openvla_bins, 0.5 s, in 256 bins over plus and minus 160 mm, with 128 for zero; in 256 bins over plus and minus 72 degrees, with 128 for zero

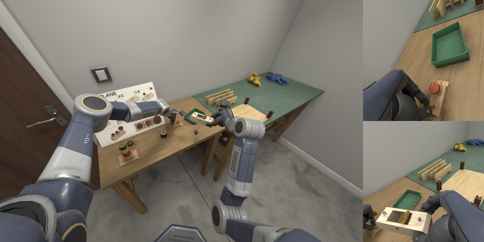R 145 4 611, -59 27 76, 54 -57 62, 32, tips 16 25 124, 24 72 125, 7 72 125, -10 43 56, -22 41 51. L -57 7 829, -1 72 69, -27 67 -70, 0, tips 15 -36 125, 17 -51 125, 7 -44 68, -10 -41 60, -21 -40 54. Base. Head 6 43. Camera 626, 0 -73 -69

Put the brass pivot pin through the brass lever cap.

128 128 128 128 128 128 45 128 128 128 128 128 128 128 128 128 128 128 128 128 128 128 142 126 89 152 137 145 0 128 128 128 128 128 128 128 128 128 128 128 128 128 128 128 128 128 128 128 128
